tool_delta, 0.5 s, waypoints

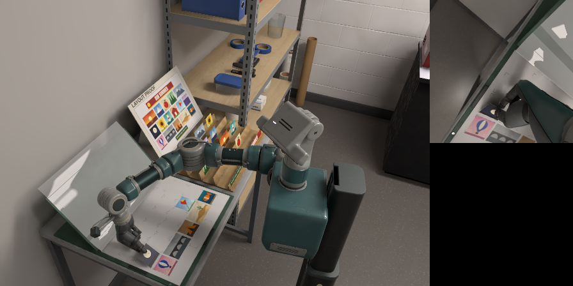R -215 1051 739, 72 63 -30, -53 77 35, 0, tips 15 39 124, 17 52 126, 6 44 67, -10 41 59, -21 40 53. Base. Camera 1084, 2 62 78, 100 -3 0

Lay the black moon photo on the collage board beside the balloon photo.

R500500500500500500515t500489500i498517499m500499506r500499505l500500503 B500500500
